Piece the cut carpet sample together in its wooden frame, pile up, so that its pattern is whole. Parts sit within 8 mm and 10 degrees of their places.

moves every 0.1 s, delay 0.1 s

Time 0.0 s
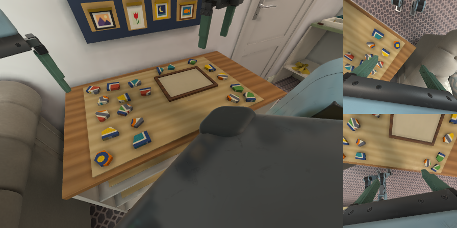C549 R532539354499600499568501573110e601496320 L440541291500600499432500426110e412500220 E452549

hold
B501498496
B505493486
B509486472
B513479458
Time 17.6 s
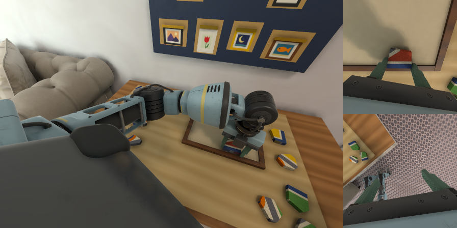C545 R623540197499600501572501431110e588497129 L558614312500600500583500444060e484569331 E543546

hold
hold
L500500500500500500510
L500500500500499500505
hold
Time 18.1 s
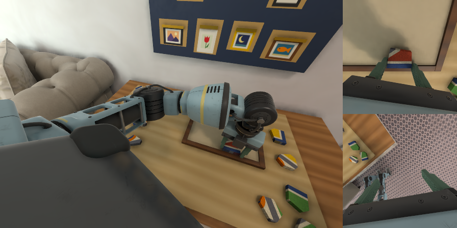C545 R623540197499600501572501431110e588497129 L558614312500600500583500444065e484569331 E543546

hold
L500495500
L500487500
L497481503500499500500e499488505
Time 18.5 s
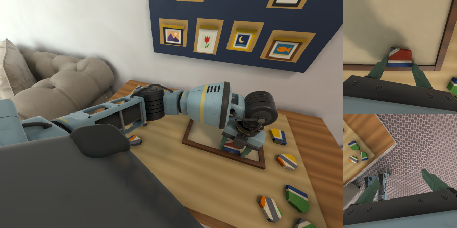C545 R623540197499600501572501431110e588497129 L558613312500600500583500444065e484569331 E543546

L491481509500495500500e493482510
L482486520500489500500e481484515
L473494530500484500500
L464499540500479500500
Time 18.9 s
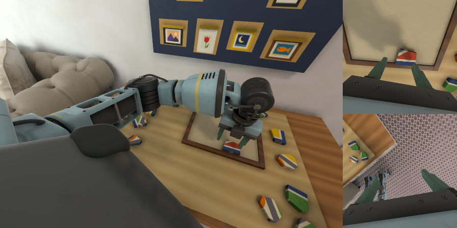C545 R623540197499600501572501431110e588497129 L553606318500600500589500454065e480563335 E543546

L458500547500475500500
L455500551499472500500
L455500551499472500500
L455500551500472500500
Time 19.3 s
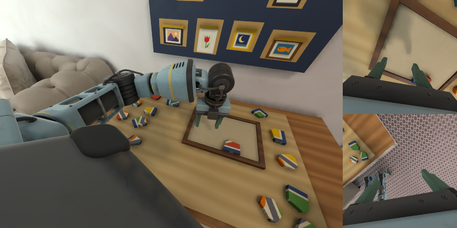C545 R623540197499600501572501431110e588497129 L535606338500600500600499490065e461563342 E543546

L454501551500472501500
L454500552500472501500
L454500552500472500500
L454500551500473500500
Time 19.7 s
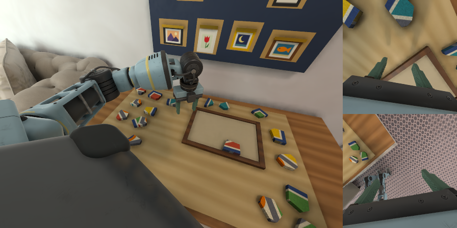C545 R623540197499600501572501431110e588497129 L513606363500600500593500536065e439561344 E543546

L454500552500472500500e473491499
L455501551500472500500e479491499
L456502550501473500500
L459504545501476500500
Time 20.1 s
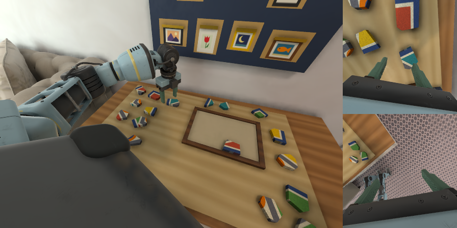C545 R623540197499600501572501431110e588497129 L496606383500600499574500567065e431558344 E543546

L467507537500480500500
L478507525500486500500
L488506514501492501500
L494504507501497501500
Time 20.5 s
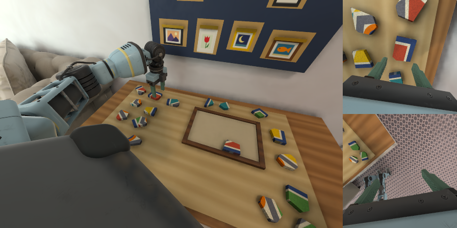C545 R623540197499600501572501431110e588497129 L484609397500600499554500584065e428558343 E543546

hold
L500500500500500500500
hold
hold
L501508501
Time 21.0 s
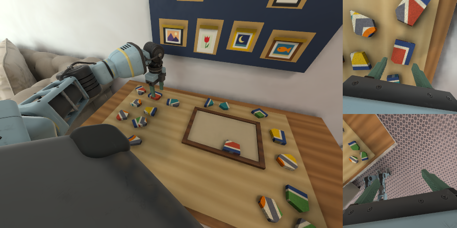C545 R623540197499600501572501431110e588497129 L483609398500600500552500585065e428558343 E543546

L501515501500501500497
L500518500500501500496
L500514501
L500508500
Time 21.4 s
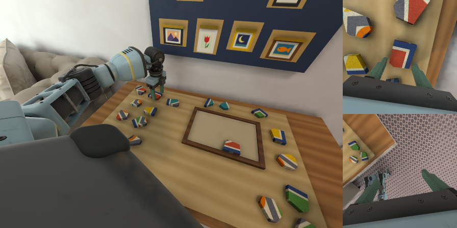C545 R623540197499600501572501431110e588497129 L483615398500600500553500585065e429559343 E543546

L500504500
hold
L500500500500500500497
hold
